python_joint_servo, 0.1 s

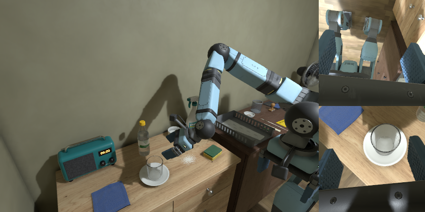R joints -46 136 27 110 -128 67 -66, 645 -460 222, 58 -56 -60, -67 -75 5, 94. L joints 106 5 -89 84 -74 94 -101, 546 -84 331, 0 0 -100, 0 -100 0, 94. Torso joints 286. Camera 970 37 694, -45 -78 -43, -86 51 -2
right.servo_j([-0.811, 2.374, 0.463, 1.924, -2.232, 1.162, -1.148])
right.gripper.move(0.094)
left.servo_j([1.858, 0.094, -1.558, 1.465, -1.290, 1.638, -1.759])
left.gripper.move(0.094)
torso.move(0.286)

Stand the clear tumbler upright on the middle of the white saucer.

finish()
